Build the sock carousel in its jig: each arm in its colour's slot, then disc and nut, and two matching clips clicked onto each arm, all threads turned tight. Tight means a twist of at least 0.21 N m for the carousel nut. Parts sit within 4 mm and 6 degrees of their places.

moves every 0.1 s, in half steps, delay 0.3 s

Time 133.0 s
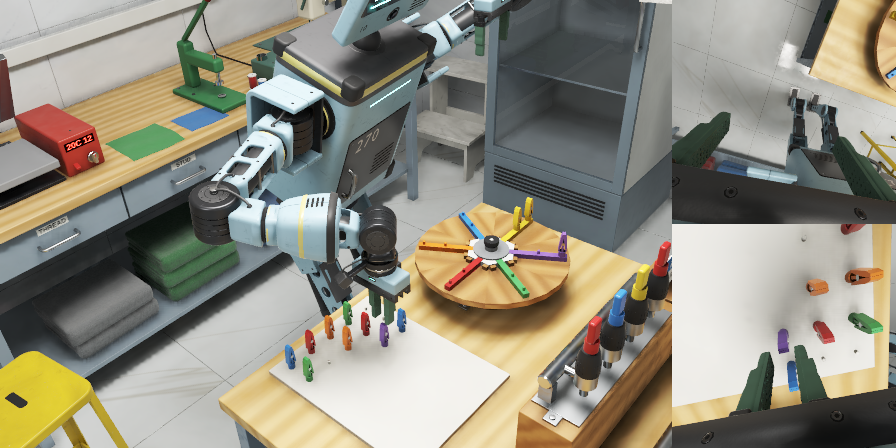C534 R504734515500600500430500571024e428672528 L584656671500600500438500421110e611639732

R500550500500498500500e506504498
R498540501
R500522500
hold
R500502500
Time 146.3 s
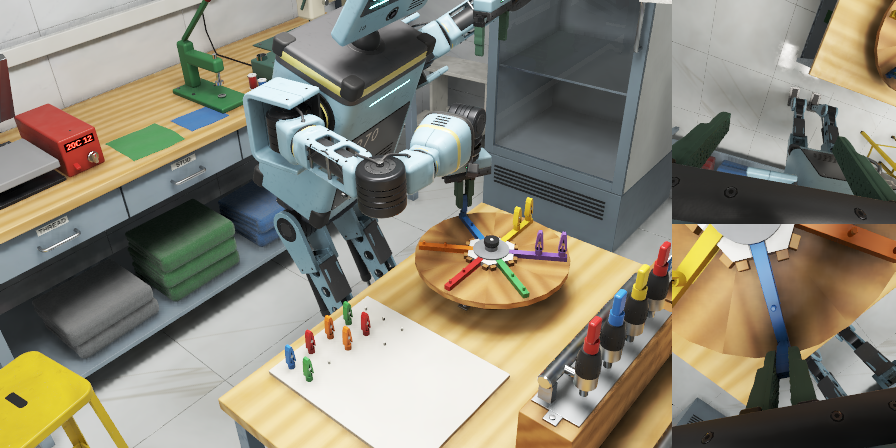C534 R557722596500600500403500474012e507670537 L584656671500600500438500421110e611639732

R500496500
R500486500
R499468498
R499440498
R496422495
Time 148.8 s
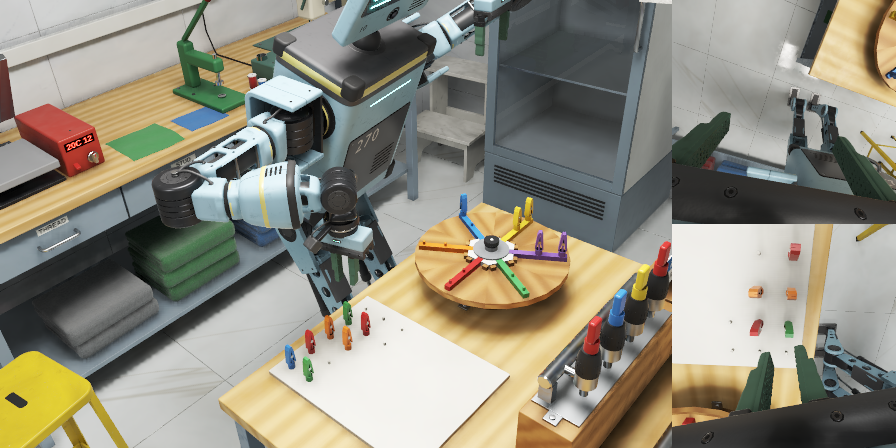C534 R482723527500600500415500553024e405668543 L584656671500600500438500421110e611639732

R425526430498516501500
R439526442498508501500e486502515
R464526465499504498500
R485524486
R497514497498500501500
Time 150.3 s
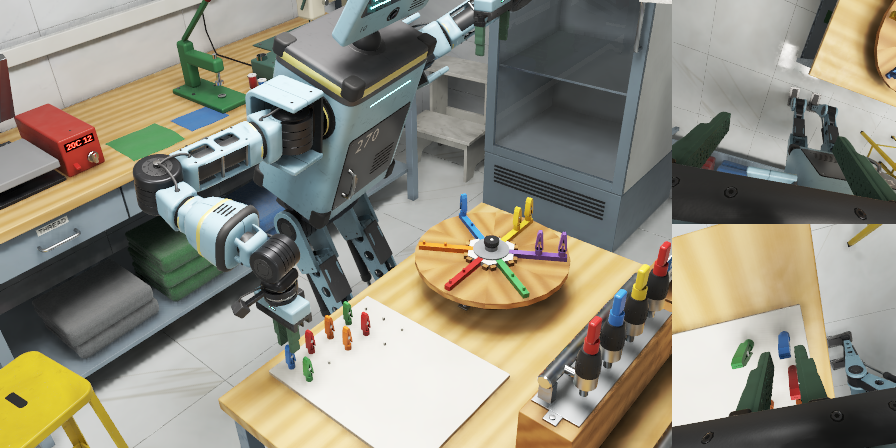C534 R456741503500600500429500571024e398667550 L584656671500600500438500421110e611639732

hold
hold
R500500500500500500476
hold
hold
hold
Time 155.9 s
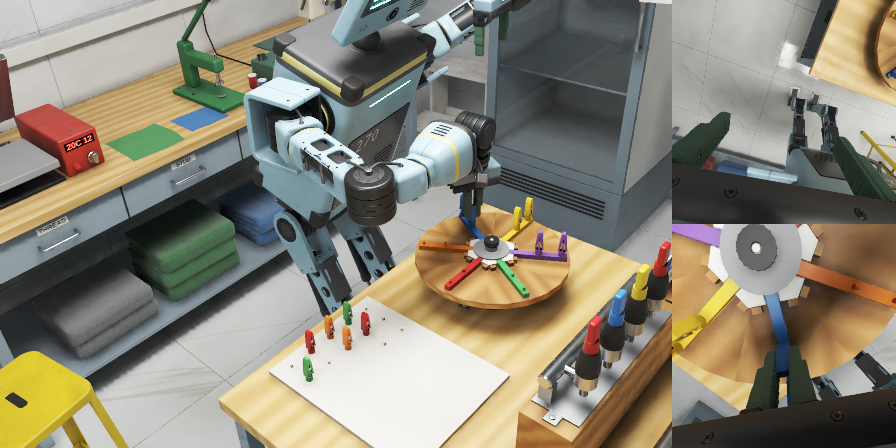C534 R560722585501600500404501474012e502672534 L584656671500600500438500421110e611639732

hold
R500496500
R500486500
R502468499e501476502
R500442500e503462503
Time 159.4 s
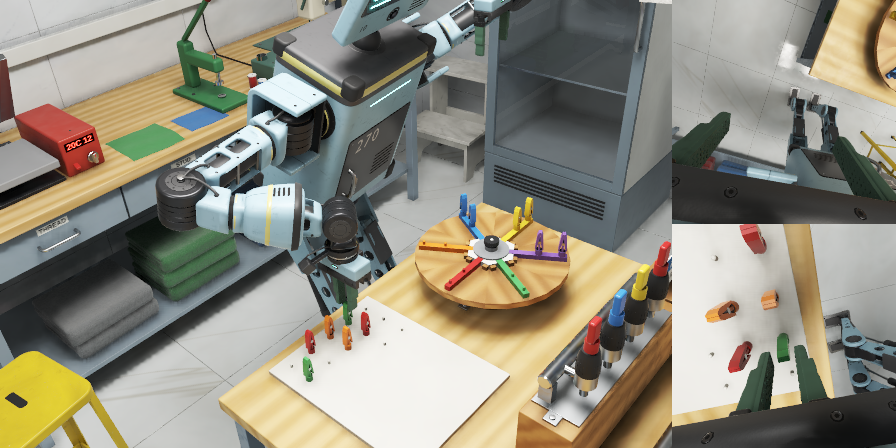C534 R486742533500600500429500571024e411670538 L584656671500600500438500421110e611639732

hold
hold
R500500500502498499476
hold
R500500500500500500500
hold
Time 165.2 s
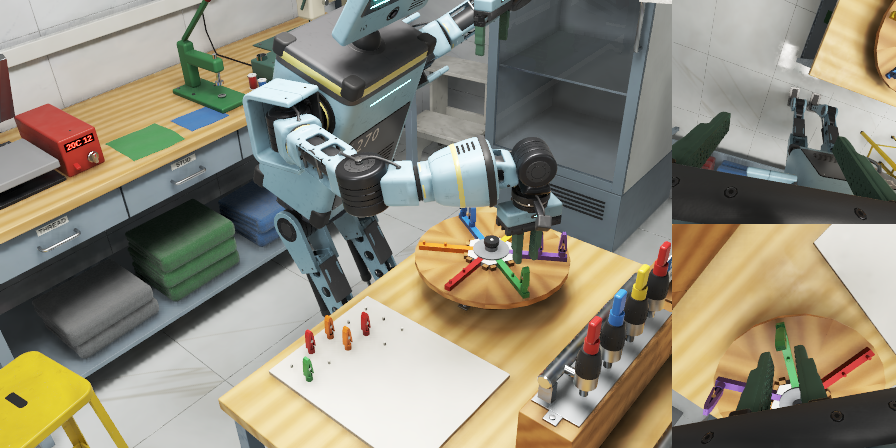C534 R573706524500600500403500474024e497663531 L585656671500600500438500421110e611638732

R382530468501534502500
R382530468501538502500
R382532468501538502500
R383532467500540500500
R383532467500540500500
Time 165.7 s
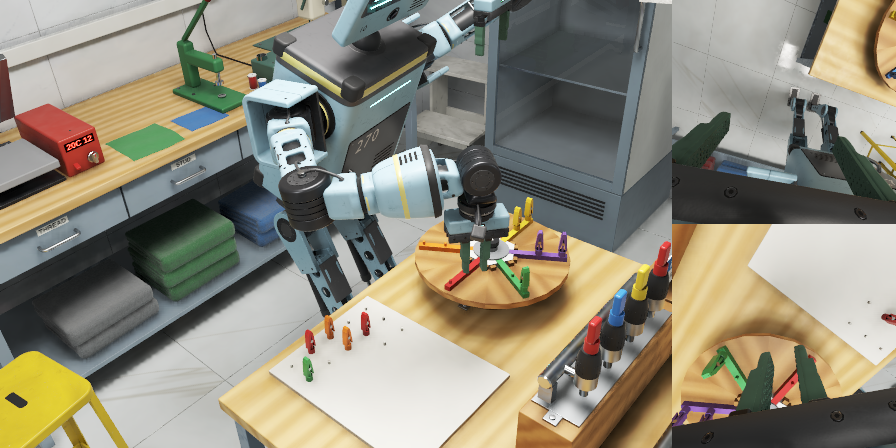C534 R543709515500600500400500498024e467666523 L584656671500600500438500421110e611639732

R382530468501538502500
R382532468501538502500
R383532467500540500500
R382532468500540500500
R383530470500538500500
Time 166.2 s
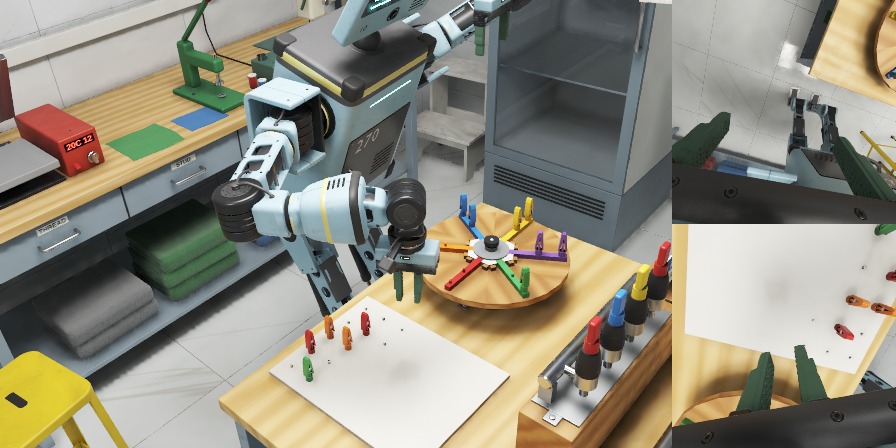C534 R510718506500600500406500535024e436669526 L584656671500600500438500421110e611639732

R384530468500536500500
R387532469501534502500
R397532471501526502500
R415530476498514501500
R447530485
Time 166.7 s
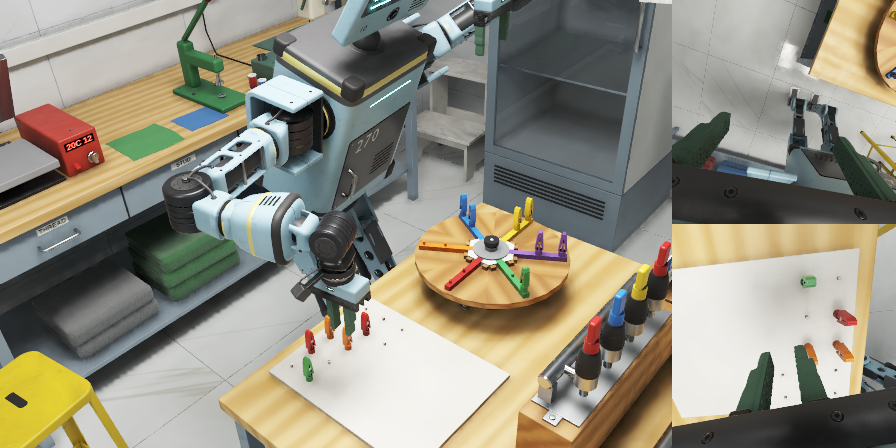C534 R478727498500600500425500566024e412669537 L584656671500600500438500421110e611639732

R478526496e490504506
R494516500500500500500e497508500
hold
hold
hold
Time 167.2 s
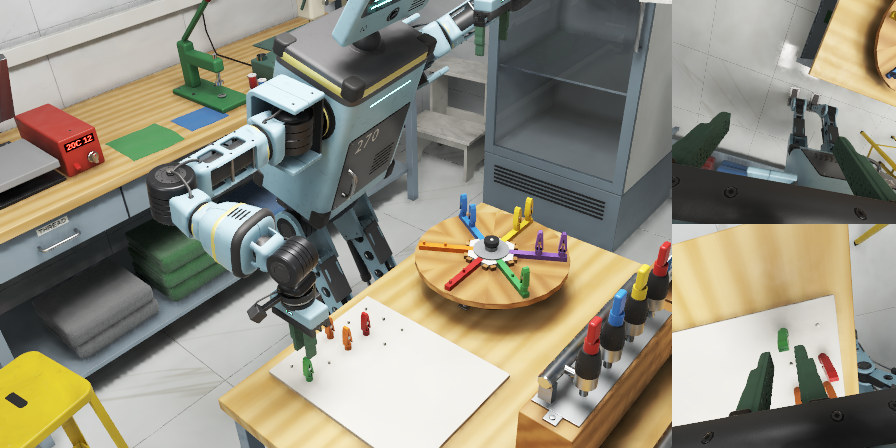C534 R465734494500600500429500571024e406669542 L584656671500600500438500421110e611639732

R502512499
R502526499
R500542500
R500550500
R500540500
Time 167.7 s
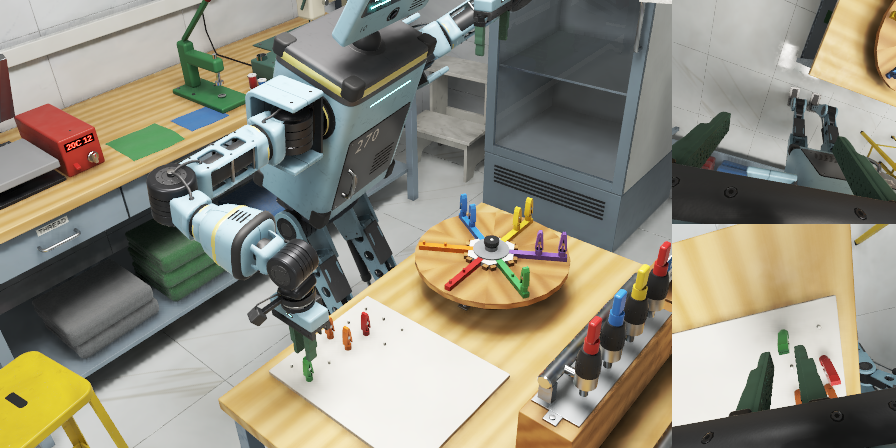C534 R465736494500600500429500571024e406669542 L584656671500600500438500421110e611639732

R500524500
R501510502
hold
R500500500
R500500500500500500476
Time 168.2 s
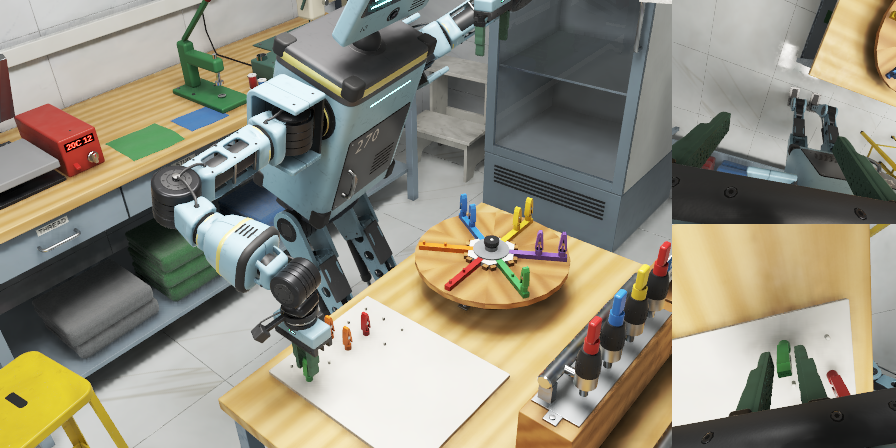C534 R465745494500600500429500571024e408669541 L584656671500600500438500421110e611639732

hold
hold
hold
hold
hold
R503486500
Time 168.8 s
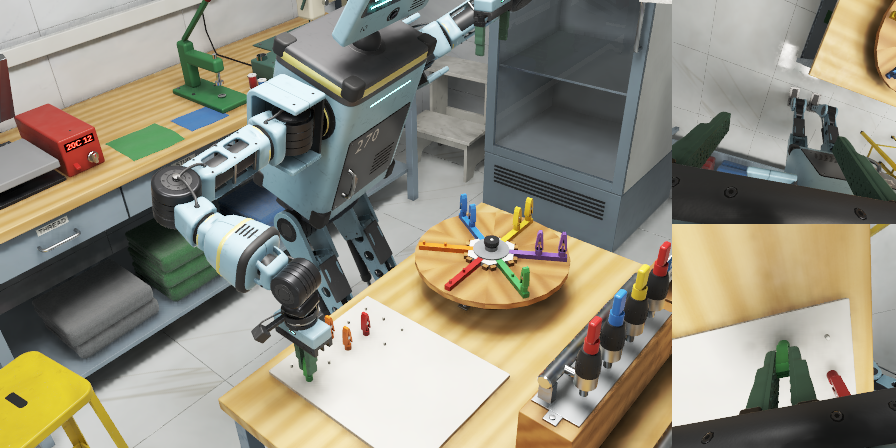C534 R465745494500600500429500571012e408669541 L584656671500600500438500421110e611639732

R511470504500498500500
R541460517500494500500
R573458529500490500500
R597460537500480500500
R607466540502470499500
R611470541502466499500
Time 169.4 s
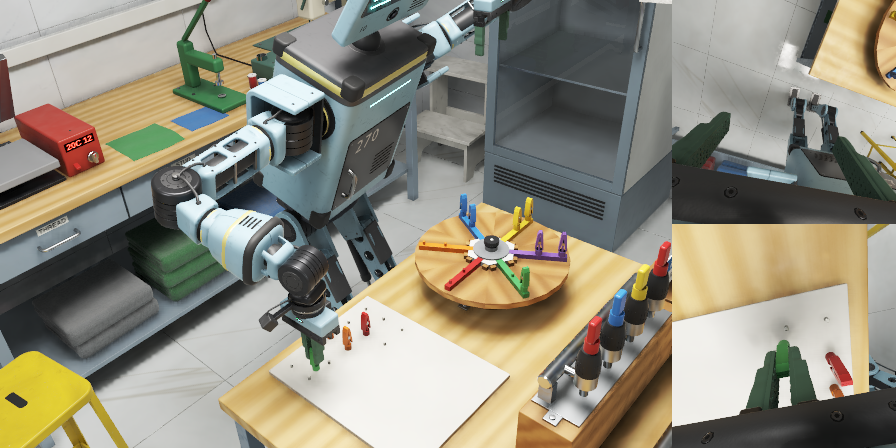C534 R474737498500600499426500568012e410669539 L584656671500600500438500421110e611639732

R611470544500464500500
R611470544500464500500e586500462
R612470543500464500500e592492465
R612470543500464500500
R611472544500464500500
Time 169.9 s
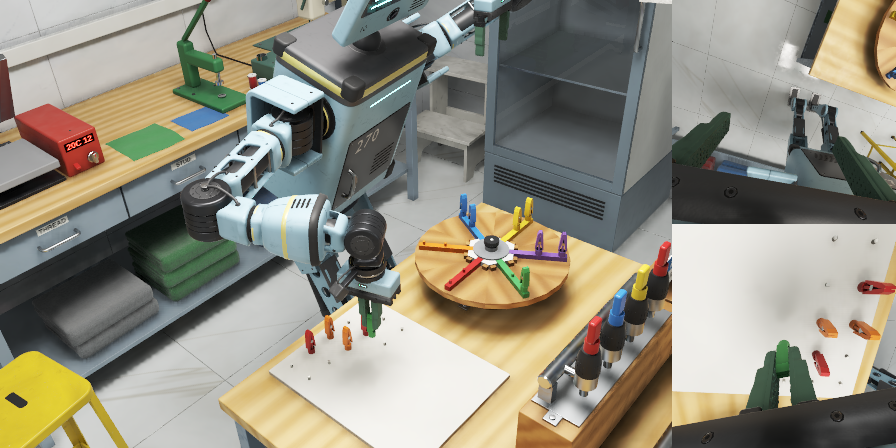C534 R504728509500600500409500541012e429671528 L584656671500600500438500421110e611639732

R611470541502464499500
R609470543502464499500
R611470544500464500500
R612470543500464500500e613482507
R612470543499464498500e610480516
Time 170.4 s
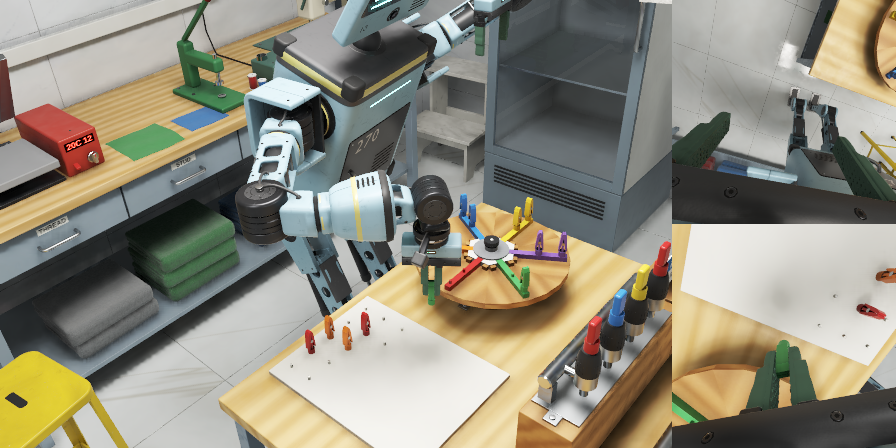C534 R535720521500600500400500508012e458670522 L584656671500600500438500421110e611639732

R608472541499468498500e609484524
R601480539500476500500e601488531
R588486534502486499500
R557500522500494497500
R528512510499498498500
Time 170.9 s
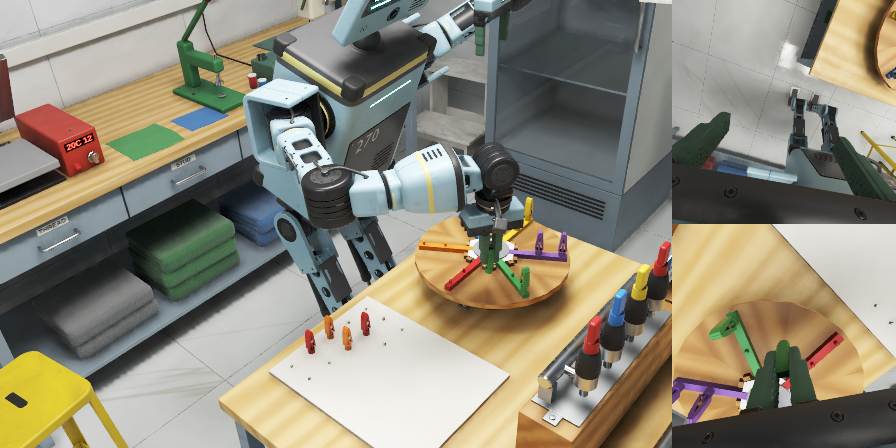C534 R565712533499600500403499477012e489665527 L584656671500600500438500421110e611639732

R508510503
hold
R500500500
hold
R500504500
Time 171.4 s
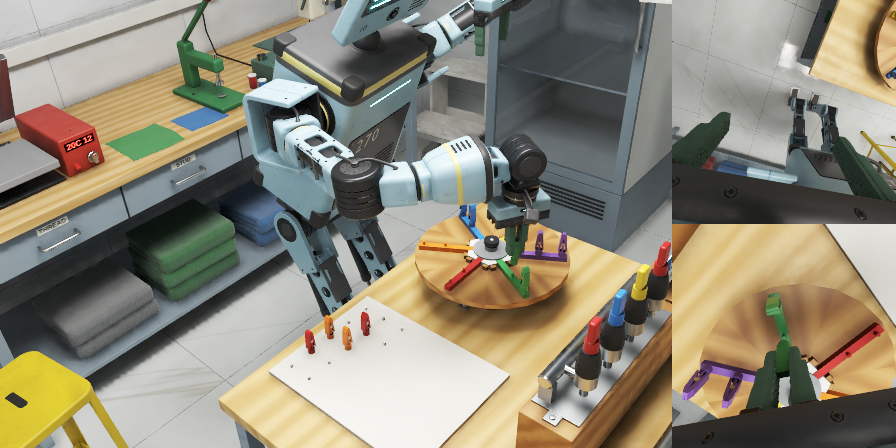C534 R573713536500600500403500474012e497665531 L584656671500600500438500421110e611639732

R500516500500498500500
R500528500
R500534500
R498532501
R498528501
R500524500
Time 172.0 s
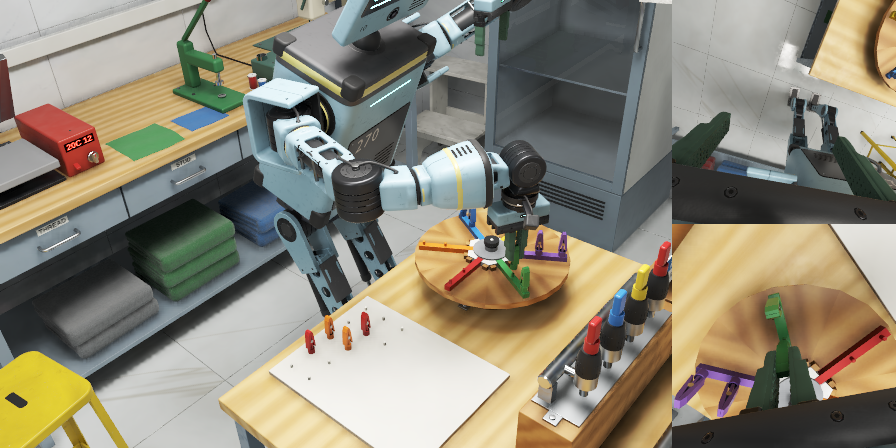C534 R573718536500600500404500474012e497668531 L584656671500600500438500421110e611639732

R499522498
R499524498
R499526498
hold
hold
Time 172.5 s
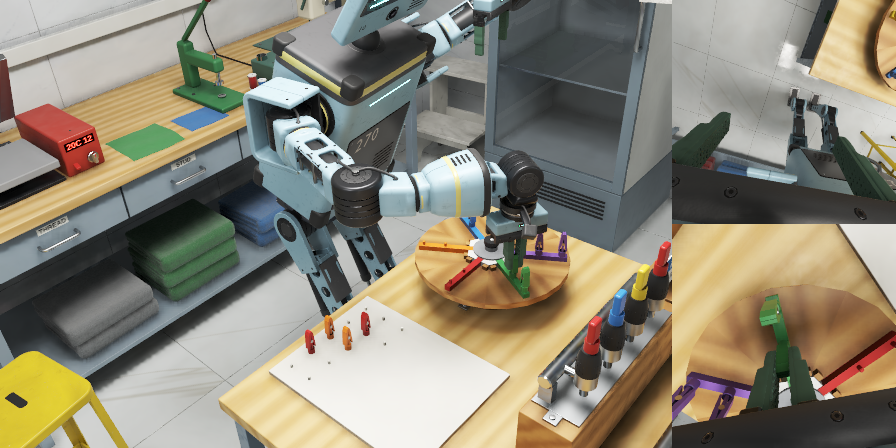C534 R573722536501600499404501474012e496670531 L584656671500600500438500421110e611639732

hold
R499514498
R499504498501498502512
R499502498
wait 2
R498494501
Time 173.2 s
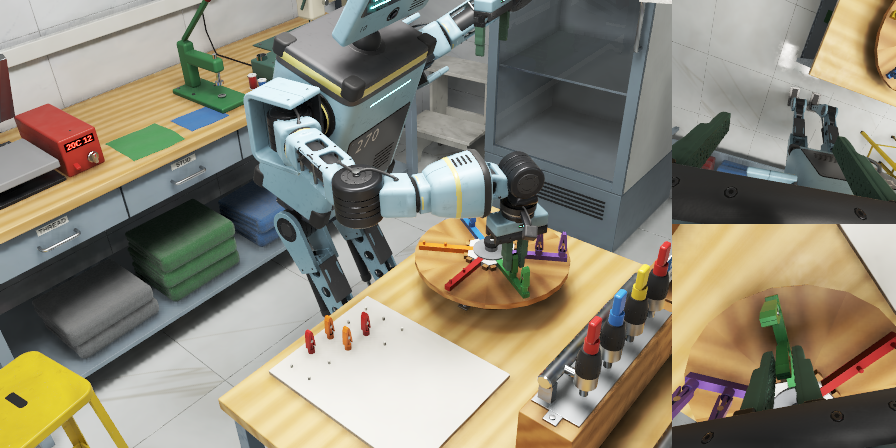C534 R573723536500600500404500473024e496670530 L585656670500600500438500421110e611639732

R500484500
R502468499
R500442500
R494424500
R472432493500502500500
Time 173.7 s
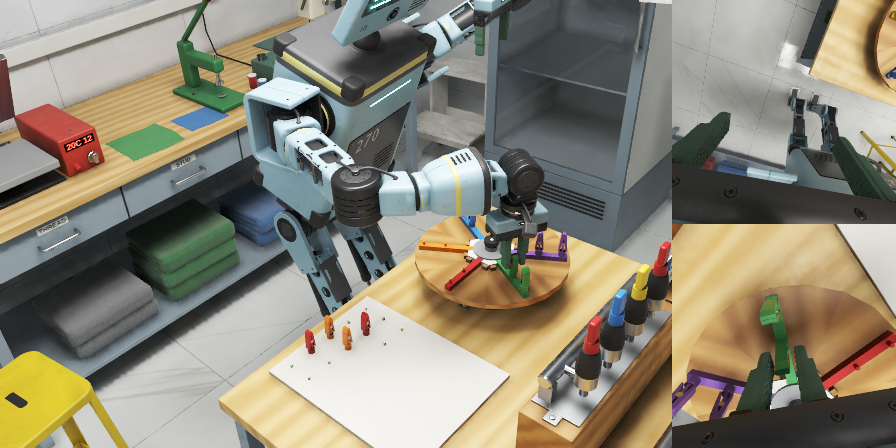C534 R573719536500600500404500473024e496668530 L584656671500600500438500421110e611639732

R444458485500506500500
R415490479500516500500
R394512473501528502500
R387526471501540502500e388512473
R387532471500546500500e386510483
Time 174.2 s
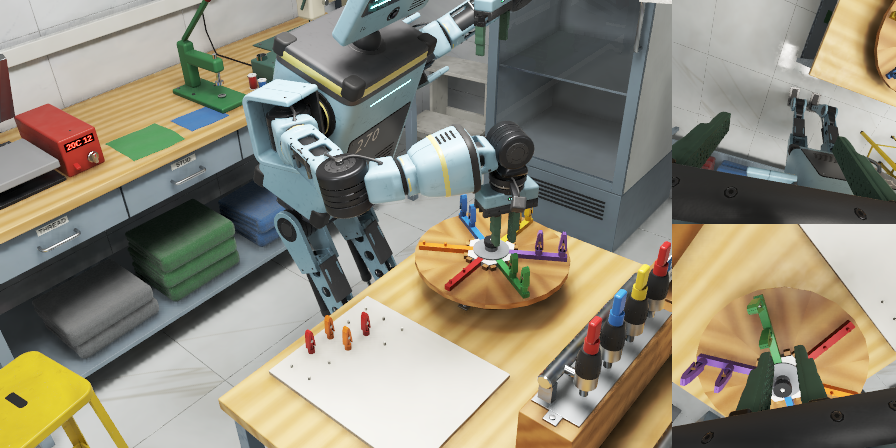C534 R561705533501600500402501479024e485663526 L585656671500600500438500421110e611639732

R387534471500548500500
R387530471501548502500
R387534474501548502500
R388532473498548501500
R387532471500546503500
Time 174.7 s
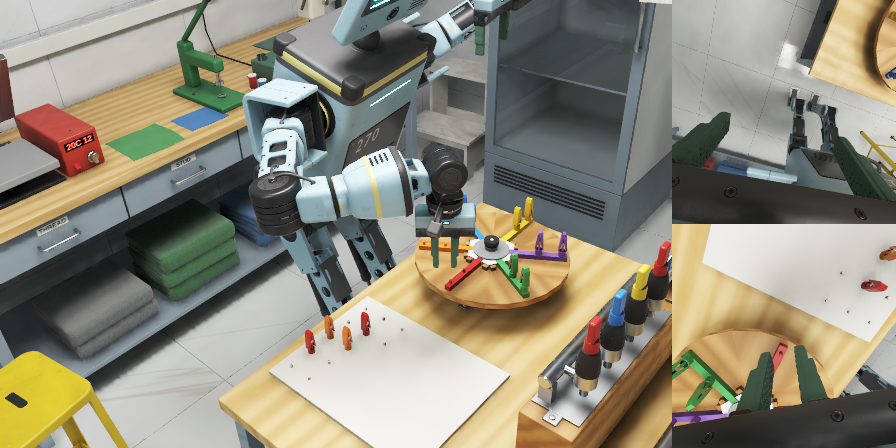C534 R530713525501600500402500521024e453667523 L584656671500600500438500421110e611639732

R388532473501546502500
R390534472500544500500
R394536473500540500500
R413540480500526500500
R440542486500512500500
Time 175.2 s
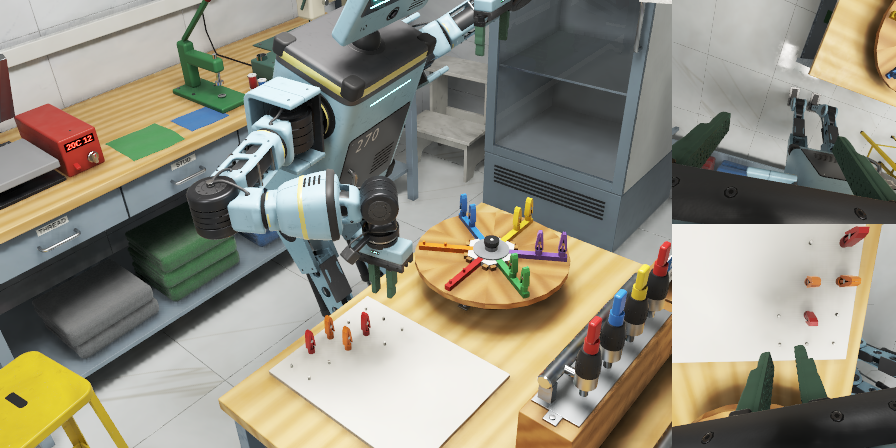C534 R499723517500600500421500561024e423669531 L584656671500600500438500421110e611639732

R469540492
R492532497
R499520498
hold
R500500500
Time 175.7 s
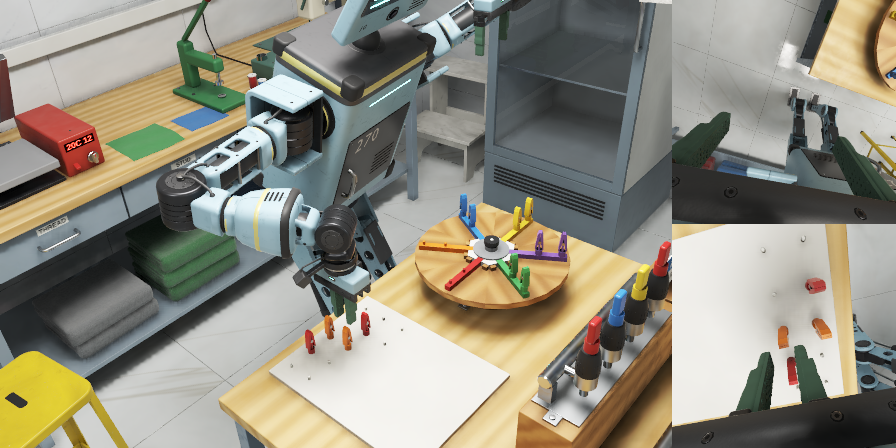C534 R485733514501600500429500571024e412669537 L584656671500600500438500421110e611639732

hold
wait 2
R501512502
R501526502
R500542500
R500550500
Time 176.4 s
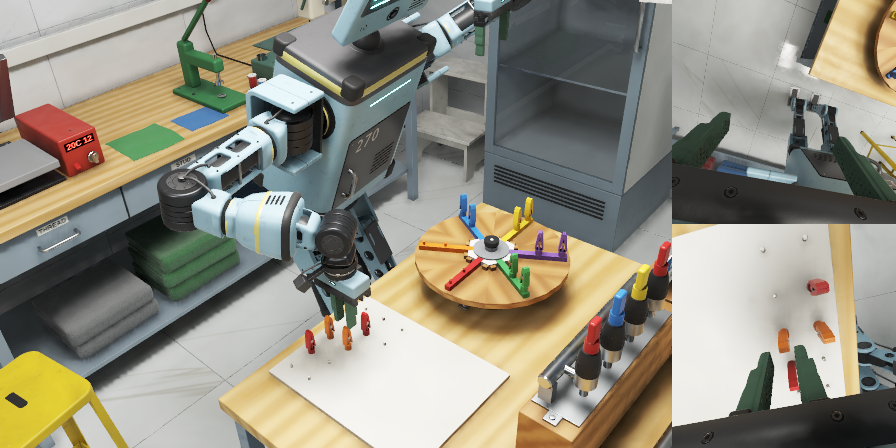C534 R485734514501600500429501571024e412669537 L584656671500600500438500421110e611639732

R500540500
R500522500
R500510500
hold
hold
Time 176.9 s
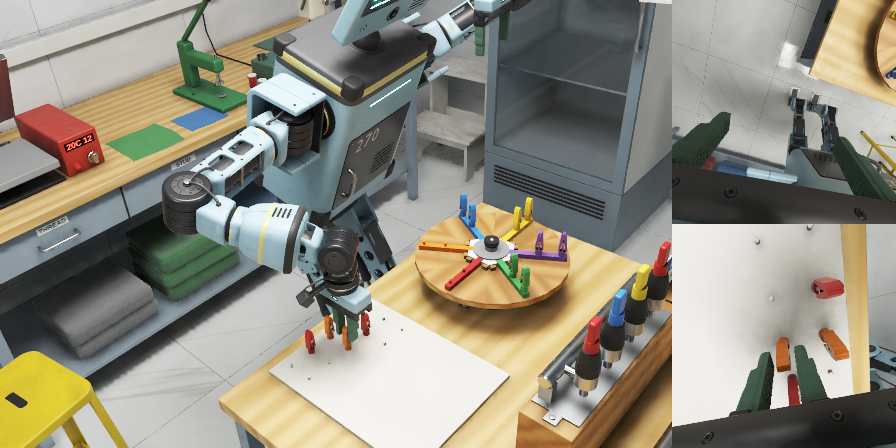C534 R485744514500600500429500571024e414671536 L584656671500600500438500421110e611639732

R500500500501500502476
hold
hold
hold
hold
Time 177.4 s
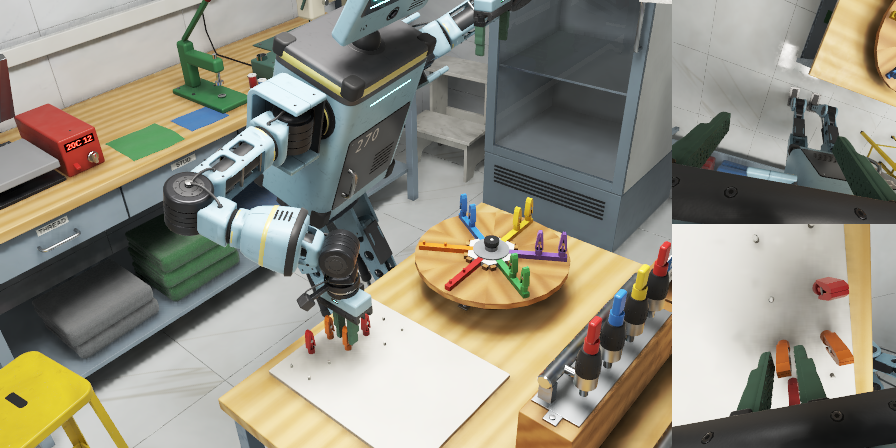C534 R485745514500600500429500571012e414671536 L584656671500600500438500421110e611639732

hold
R500484500
R500464500
R505438503
R513422512500502500500
R539426535500512500500
R566438560500524500500
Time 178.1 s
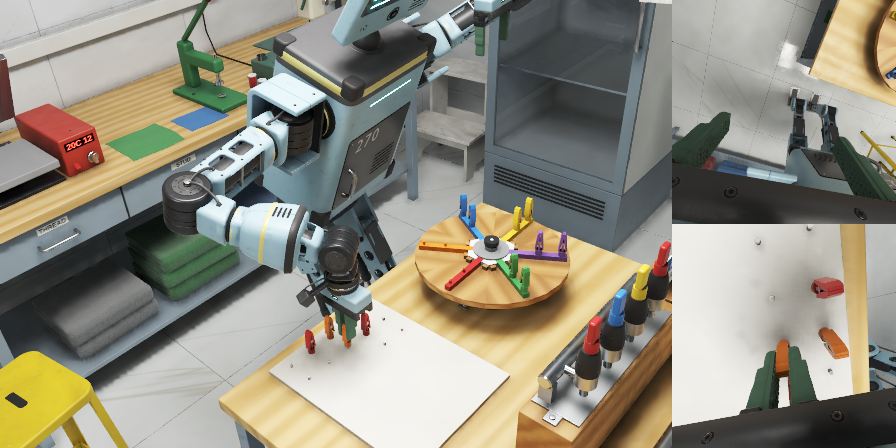C534 R485740514500600500429500571012e413670537 L584656671500600500438500421110e611639732

R582456575498538501500
R590466581500552500500e581496458
R592472584500558500500e596488458
R591470582500560500500
R589472584500560500500
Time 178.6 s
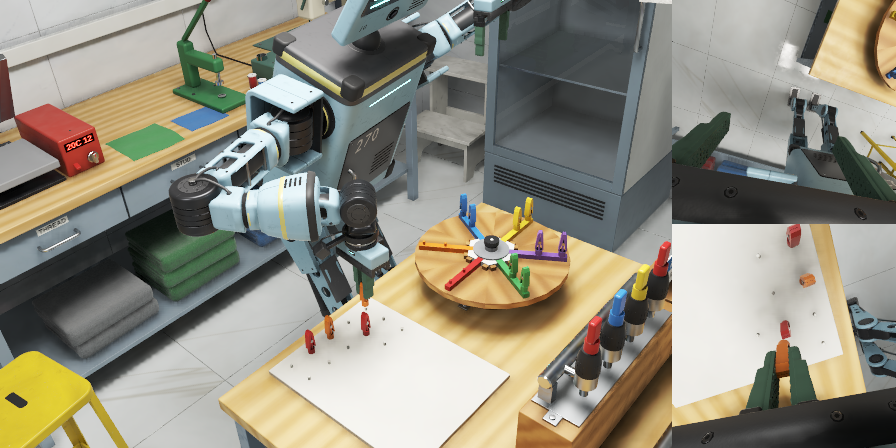C534 R501723528500600500447500585012e426670529 L584656671500600500438500421110e611639732

R591472582500560500500
R591474585502560499500
R590474584502556499500e623478501
R576480572500540500500
R563488557500524500500
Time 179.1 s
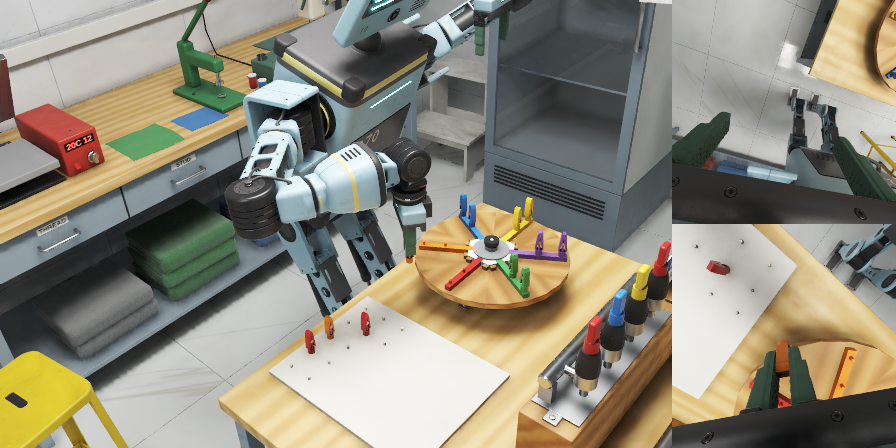C534 R526715551500600500500500600012e459666522 L584656671500600500438500421110e611639731

R537506534
R515514514
R503512503
hold
R500502500
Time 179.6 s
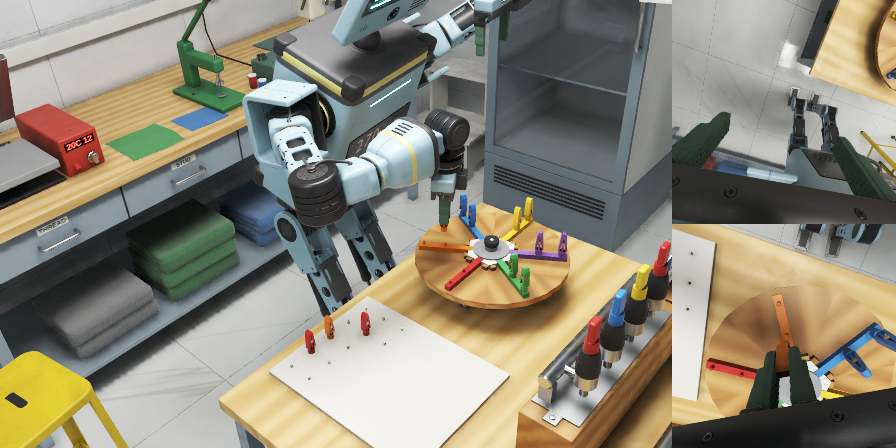C534 R542712567499600500526500597012e479664524 L585656671500600500438500421110e611639732

hold
hold
hold
R499514498
R502528499
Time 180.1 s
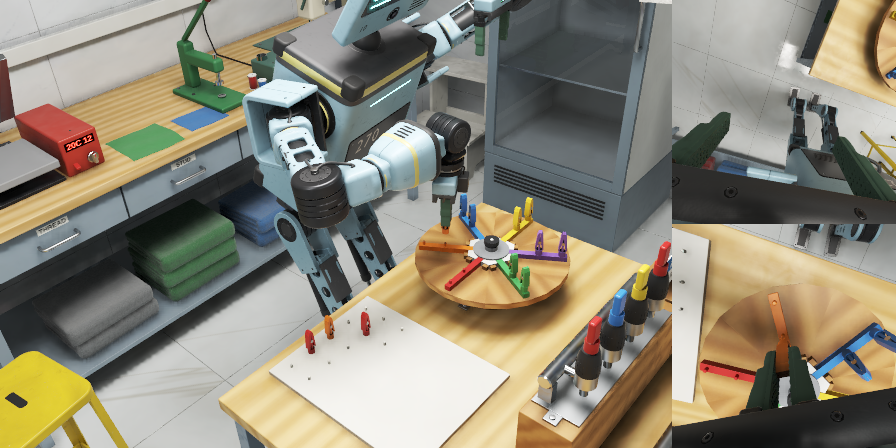C534 R543713567500600500526500597012e479664524 L584656671500600500438500421110e611639732

R502534499
R502532499
R500528500
R497524500
R500522500
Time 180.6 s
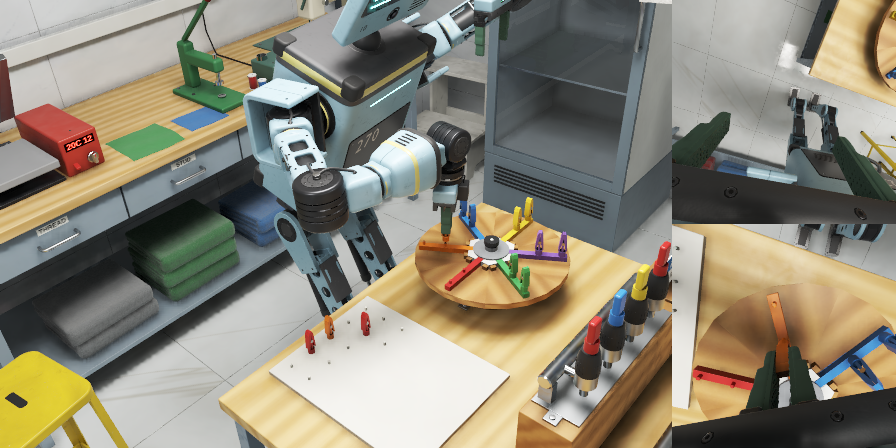C534 R543720566500600500526500597012e479668524 L584656671500600500438500421110e611639732

R499524498
R499524498
hold
hold
hold
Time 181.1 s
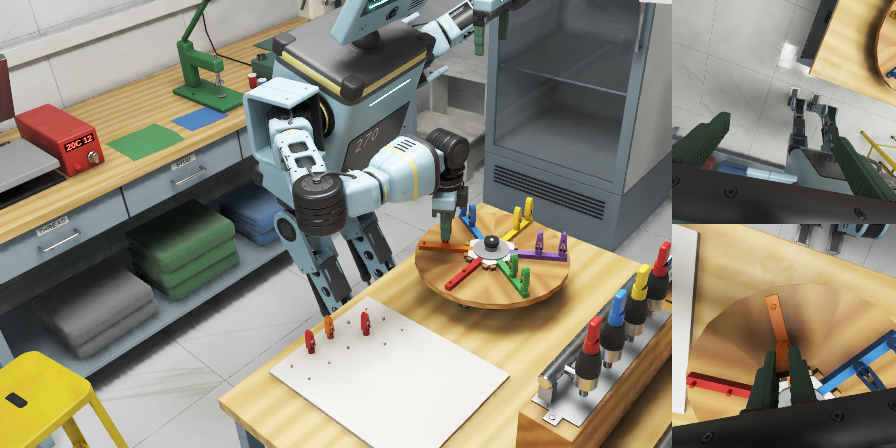C534 R543722567501600500526500597012e478669524 L584656671500600500438500421110e611639732

R499512498
R499504498501500502512
R499502498
R500500500
hold
R501496502
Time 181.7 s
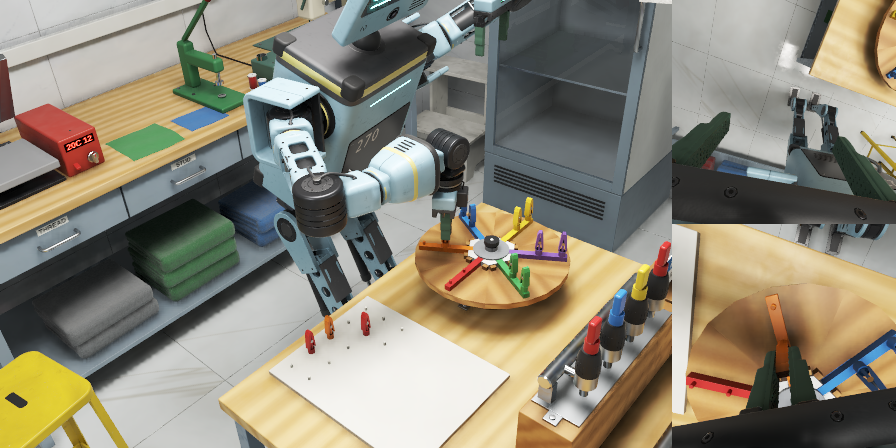C534 R542723566500600500526500597023e478670524 L585656671500600500438500421110e611639732

R500484500
R502468499
R499442498e501468502
R495424497e496456501
R476434484
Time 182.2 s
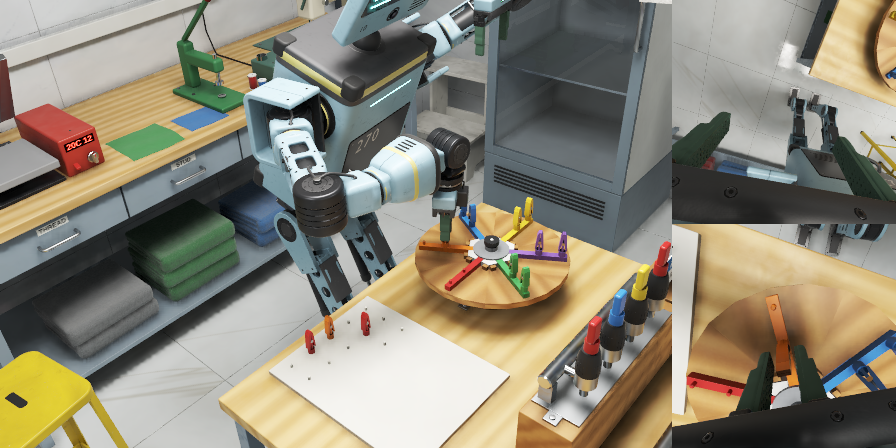C534 R543720566500600500526500597024e478668524 L584656671500600500438500421110e611639732

R454460469500496500500
R429494453500480500500
R412520442500464500500
R403536438500454500500
R403540438500450500500
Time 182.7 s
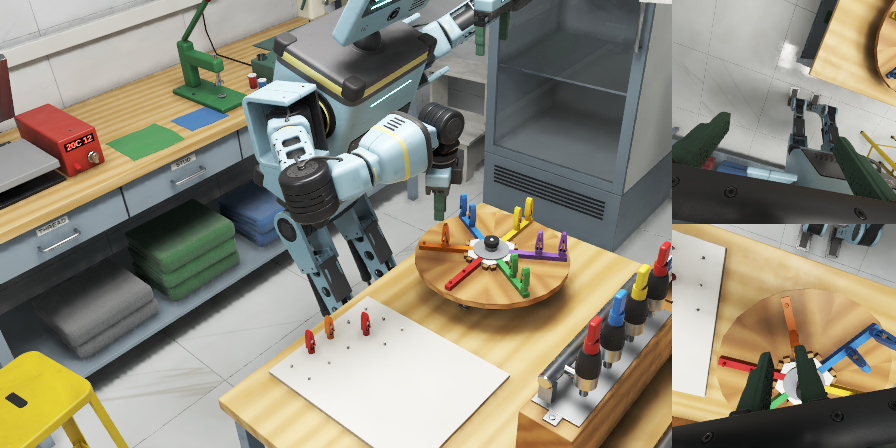C534 R535706562500600500523500597024e466662523 L585656671500600500438500421110e611639732

R406542439500446500500
R408540440501446502500
R405540440500446503500
R406540439500446500500
R403542438500446500500
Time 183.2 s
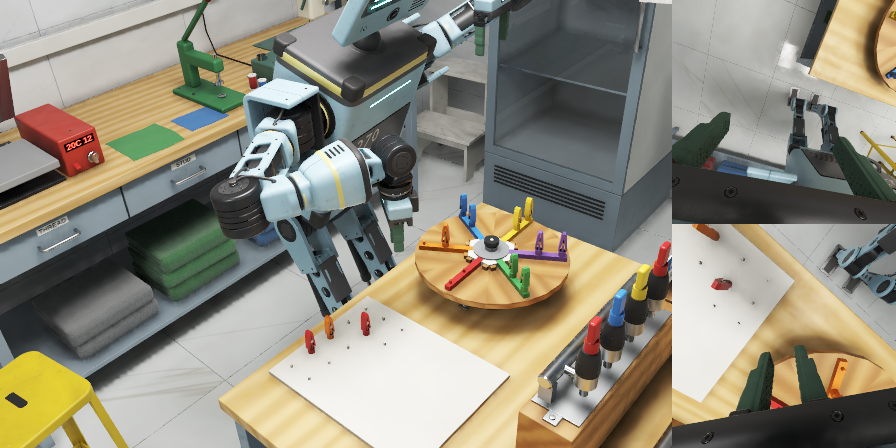C534 R509716545501600500477500597024e431669527 L584656671500600500438500421110e611639732

R408542440500448500500
R418540447500460500500
R435536456500476500500e451504538
R461532473e474506522
R485526489
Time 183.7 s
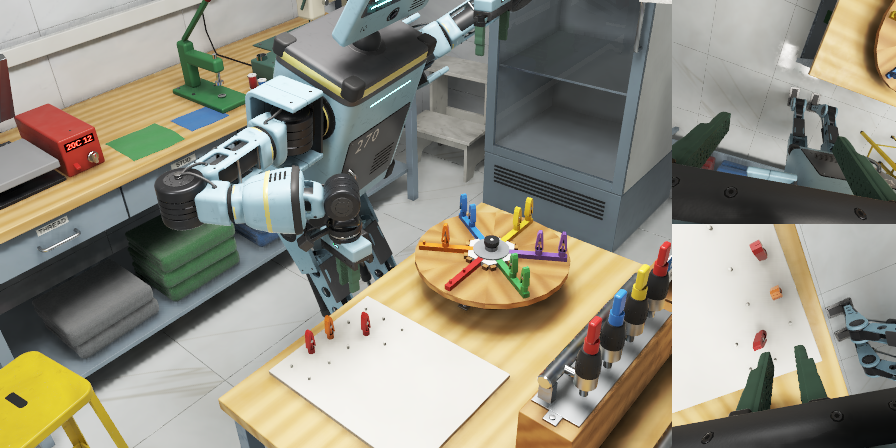C534 R483727528500600500435500576024e406668542 L584656671500600500438500421110e611639732

R496516498
hold
R500500500
hold
R500502500
